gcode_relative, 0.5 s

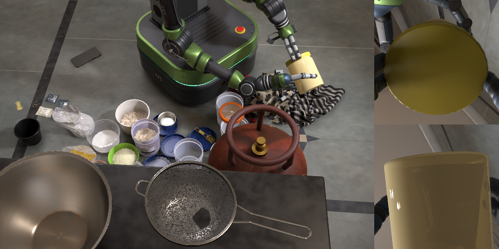R 568 103 291, 47 86 -22, -47 3 -88, 96, tips 0 -54 145, 12 59 147, -12 59 147. L 485 134 334, 86 -24 -46, -23 62 -75, 97, tips 0 57 145, 12 -58 146, -12 -57 146. Camera 1228 -1002 1708, -47 35 -81, 64 77 -4

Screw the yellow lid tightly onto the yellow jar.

T1 G91 G1 X0.0 Y0.0 Z0.0 A0.0 B0.0 C0.0 S81.0
T2 G91 G1 X0.5 Y-0.1 Z0.7 A20.5 B-3.4 C-11.7 S82.0
